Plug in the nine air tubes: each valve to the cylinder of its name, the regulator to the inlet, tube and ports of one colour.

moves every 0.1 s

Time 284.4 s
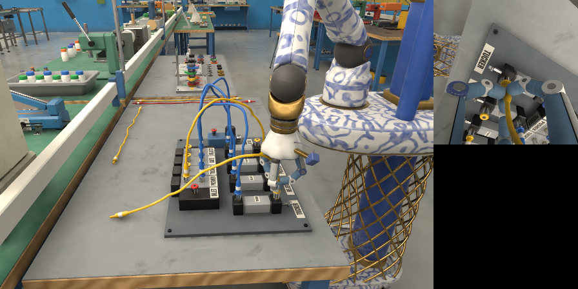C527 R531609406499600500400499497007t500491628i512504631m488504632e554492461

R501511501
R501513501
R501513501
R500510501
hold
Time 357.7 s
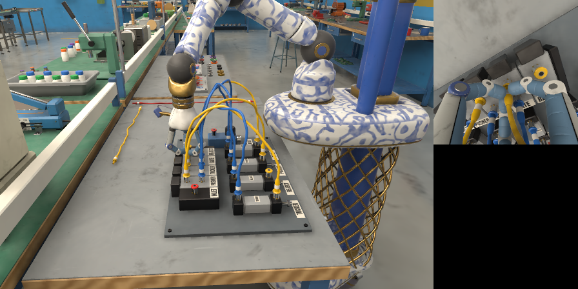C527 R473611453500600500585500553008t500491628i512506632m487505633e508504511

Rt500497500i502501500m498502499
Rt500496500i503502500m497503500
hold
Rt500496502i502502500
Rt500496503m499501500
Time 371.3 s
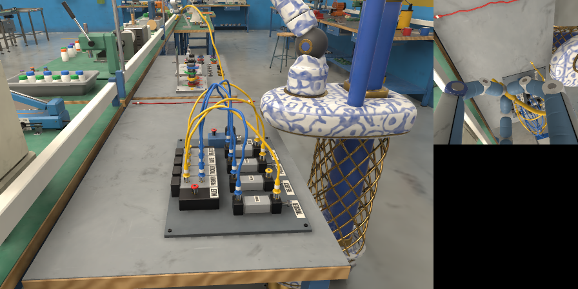C527 R464524566513599494575487435010t500487631i512504632m489507632e533483556

B500532500
Rt500499501 B500520500
hold
hold
hold
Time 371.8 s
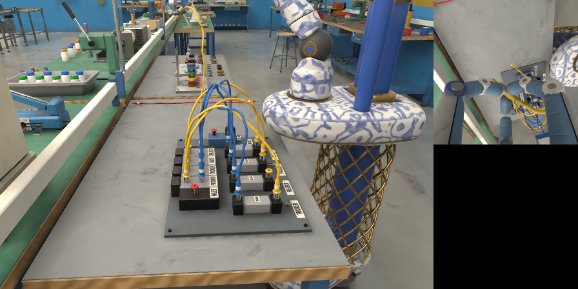C527 R464524556513599494575487435010t500486631i512504632m488507632e533483547

hold
hold
R500500500
hold
hold
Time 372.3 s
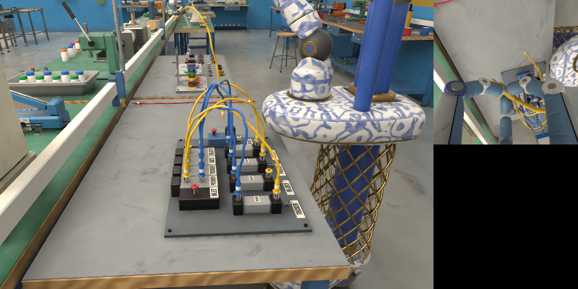C527 R464524557513599494575487435010t500486631i512504632m488507632e533483547

hold
Ri489500493
hold
hold
hold
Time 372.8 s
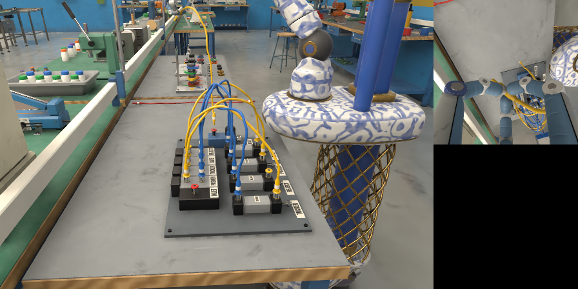C527 R464524556513599494575486435010t500486631i512504632m488507632e533483547

hold
hold
hold
hold
hold
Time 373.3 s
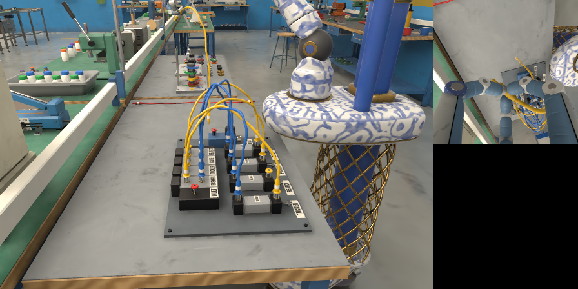C527 R464524556513599494575487435010t500486631i512504632m488507632e533483547

hold
hold
hold
hold
hold
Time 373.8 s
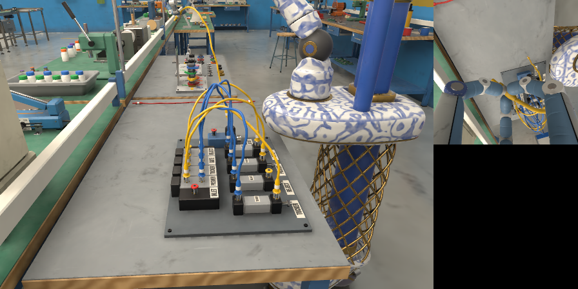C527 R464524556513599494575486435010t500486631i512504632m488507632e533483547

hold
hold
hold
hold
hold
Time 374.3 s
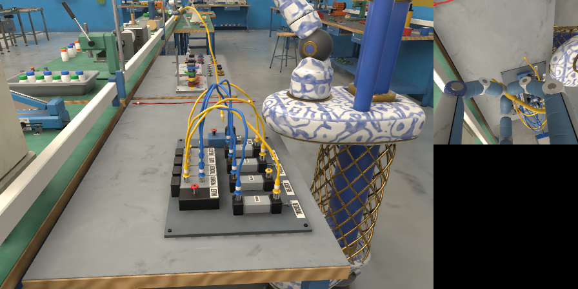C527 R464524556513599494575487435010t500486631i512504632m488507632e533483547

hold
hold
Rm510498493
hold
hold
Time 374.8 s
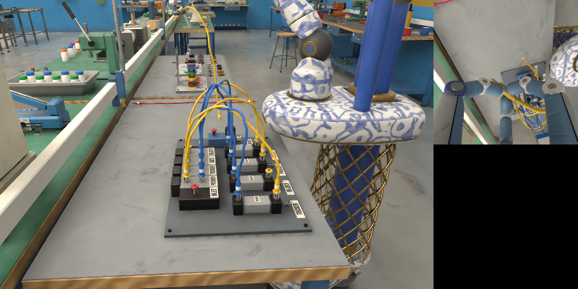C527 R464524556513599494575486435010t500486631i512504632m488507632e533483547

hold
hold
hold
hold
hold
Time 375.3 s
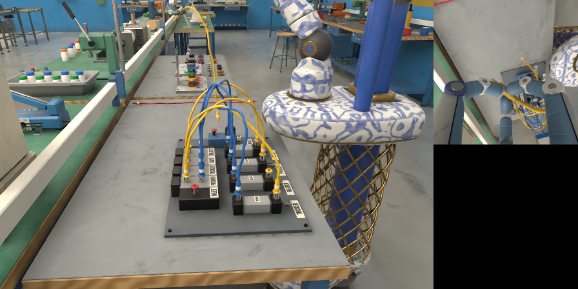C527 R464524556513599494575487435010t500486631i512504632m488507632e533483547

hold
hold
hold
hold
hold
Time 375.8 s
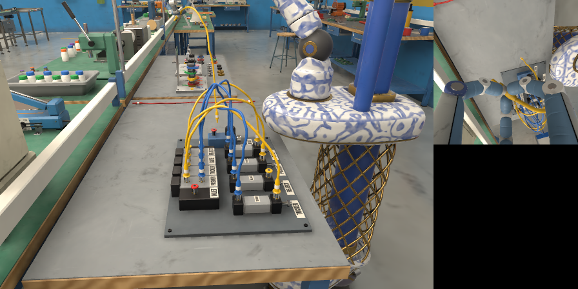C527 R464524556513599494575486435010t500486631i512504632m488507632e533483547

hold
hold
hold
hold
hold
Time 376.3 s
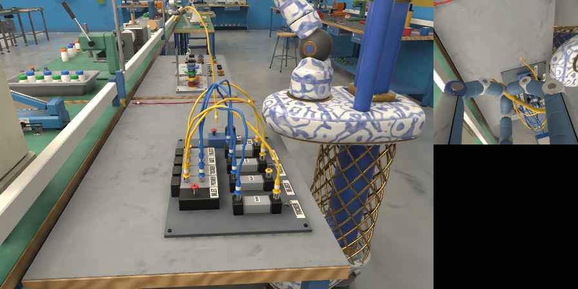C527 R464524556513599494575486435010t500486631i512504632m488507632e533483547

hold
hold
hold
R501503509
R501508519
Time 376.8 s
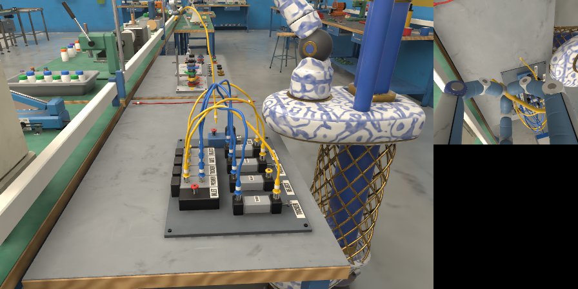C527 R464525557513599494575487435010t500486631i512504632m488507632e533483548

R502513529499500499500
R502518533498499498500
R503529533496497496500
R503541524494495494500
R503549500492493491500
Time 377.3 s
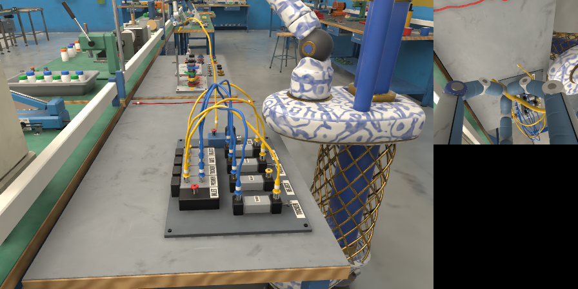C527 R466537572518598489576479439010t500486631i512504632m488507632e531489556

R502550475491492489500
R500545456491491487500
R499538448491491486500
R499532443491491486500
R498527440492492486500
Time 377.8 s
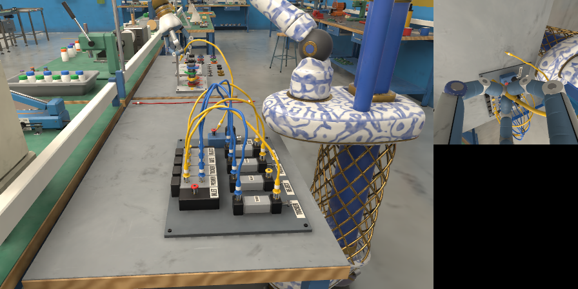C527 R466560551542588478577452457010t500486631i512504632m489508632e520500555

R498523437493493488500m509497494
R498521437495494491500
R498521438496495494500
R498522439496497495500
R497524439496498495500
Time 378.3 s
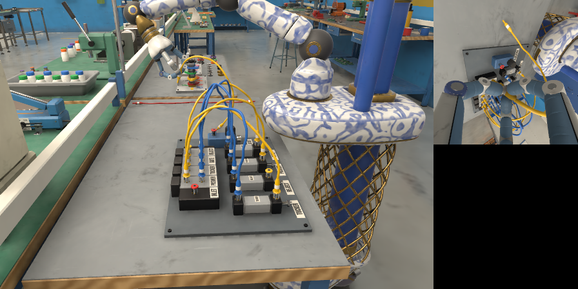C527 R465571519558578476572437470010t500486632i512504632m489508632e508510542

R496525439496499495500
R496526439497500495500
R498526441498501496500
R504526443499501496500
R510525447499500495500
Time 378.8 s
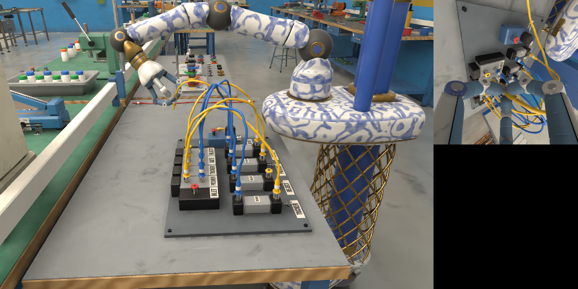C527 R464585487565571473566430474010t500486632i512504632m489508632e499524526

R517522455500498494500
R522520462500496492500
R521518472500496492500
R517519479500498493500
R511518488500499496500
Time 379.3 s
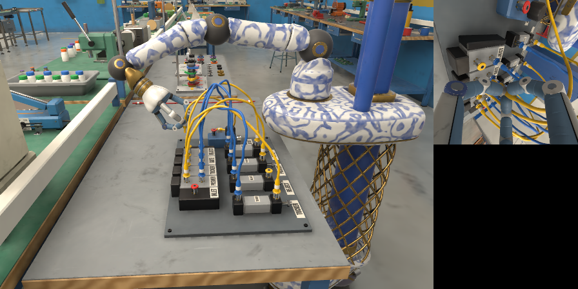C527 R473595469575562477558422477010t500486632i512504632m489508632e497534515

R505516495500499498500
R501510499
hold
hold
hold
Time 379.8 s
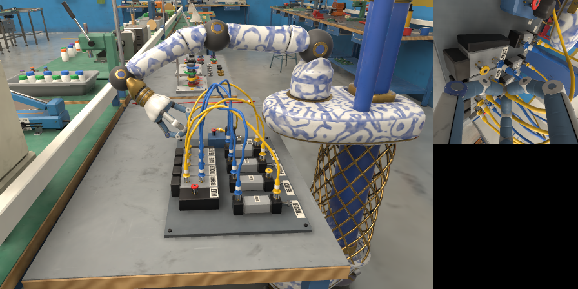C527 R474600467576561478556421477010t500486632i512504632m489507632e497538513

R500503501503500500500
R500506502506500499500
R500507502508500499500
R499507502508500499500
R500504501505500500500
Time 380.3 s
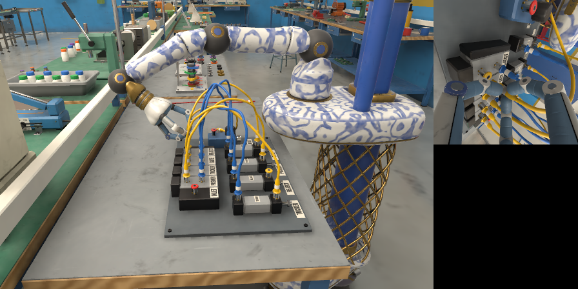C527 R474602468577561483555422470010t500486632i512504632m489508632e497540510

R500503500
R500503500
R500505500
R502505498
R503504496
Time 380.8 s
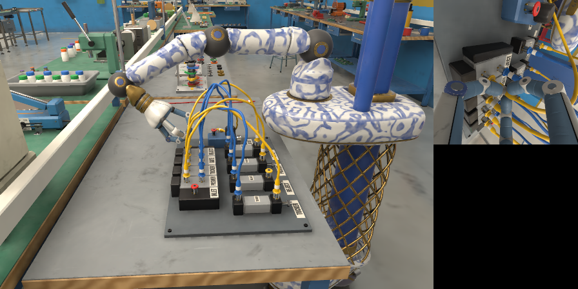C527 R474605468577562484555423468010t500486632i512504632m489508632e497542509

R502504497
R500504500
R500503501t500500501
Rm509496494
hold
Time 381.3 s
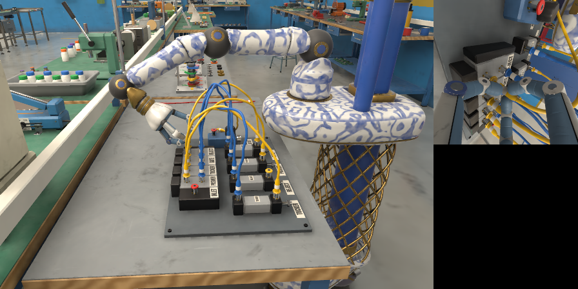C527 R474606468577562484555423468011t500486631i512505632m489508632e497542509

hold
hold
R501500500501498505500
R501500500502496511500
R501500500502493514500i489498492
R500500500501492514500
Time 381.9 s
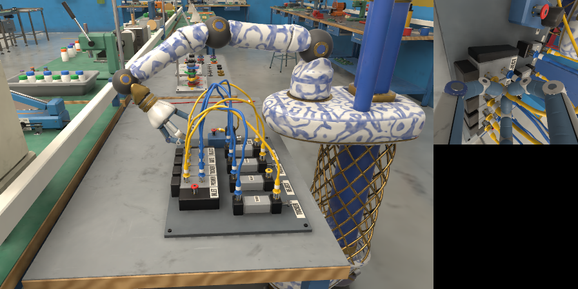C527 R475606468569571490566431470011t500486632i511505632m489508632e498533510

R500500499501490514500t500503497i493497496m507495496
R500499500501489514500
R500499499500488514500
R500500500499487514500
R500500500498486514500t500502500i491498495m508496496
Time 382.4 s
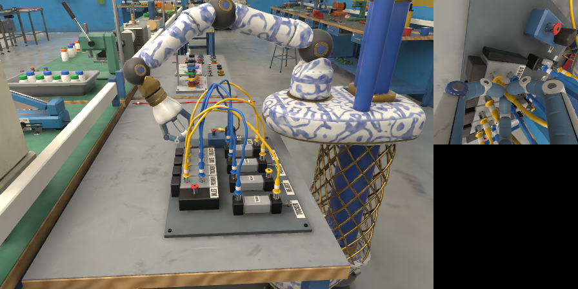C527 R474607468550586503586451485008t500489629i512504632m488505632e501519510

R501499499498485514500
R502499499497484514500
R502500500496482514500i491498496
R502500500495482513500t500502500m510499495
R503500500495481513500t500502499
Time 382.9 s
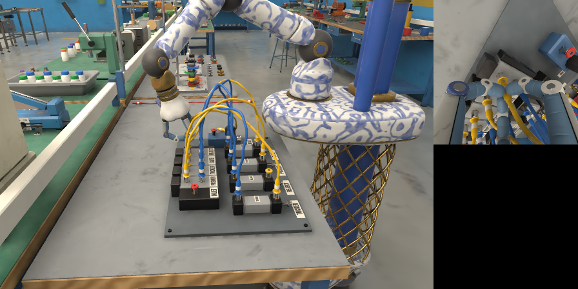C527 R473607468526596509595473513007t500490630i511503632m487502632e507507511

R503500500494480513500i491498495
R503500500493479513500t500503499
R503500501491478512500m511500494
R502501500491479511500
R501501500494486507500i490496495
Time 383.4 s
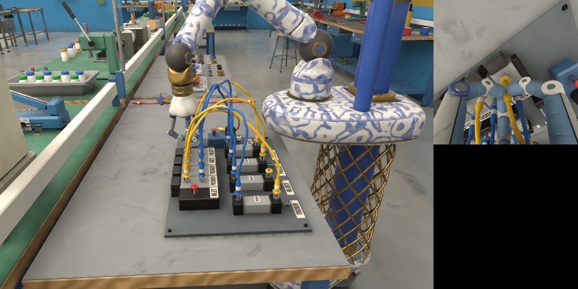C527 R474607467502600502587497549007t500491631i511505632m487503633e513497517

hold
Rm511498494
Ri490496494
hold
hold
